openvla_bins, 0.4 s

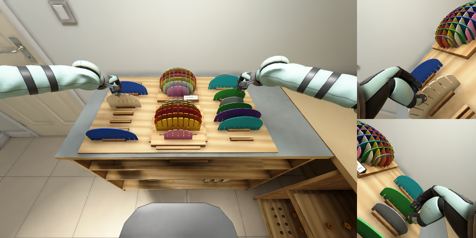R 289 -139 612, 0 52 85, 0 -85 52, 10, tips 12 27 104, 18 50 105, 3 49 106. L -281 -126 615, 0 53 85, 0 85 -53, 16, tips 13 -25 104, 18 -53 105, 4 -53 105. Base. Head 0 45. Camera 1369, 0 -62 -78

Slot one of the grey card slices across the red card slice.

128 128 128 128 128 128 32 128 128 128 128 128 128 128 128 128 128 133 134 129 128 128 51 128 128 128 128 128 128 128 128 128 128 128 128 128 128
